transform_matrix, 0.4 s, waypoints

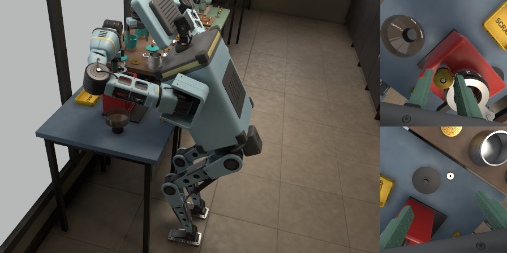R 446 -258 1055, 1 0 -100, -70 -71 -1, 95. L 444 55 1024, 0 1 -100, 55 -84 0, 33. Base. Camera -181 1442 1837, 14 -79 -59, -97 -23 9
right matrix: 0.711 -0.703 0.007 0.446 -0.703 -0.711 0.005 -0.258 0.002 -0.008 -1.000 1.055; gripper: 0.095
left matrix: 0.838 0.546 0.003 0.444 0.546 -0.838 0.007 0.055 0.006 -0.004 -1.000 1.024; gripper: 0.033
base: 0.000 0.000 0.000

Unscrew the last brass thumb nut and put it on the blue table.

left matrix: 0.923 -0.384 0.002 0.444 -0.384 -0.923 0.004 0.055 0.000 -0.004 -1.000 1.024
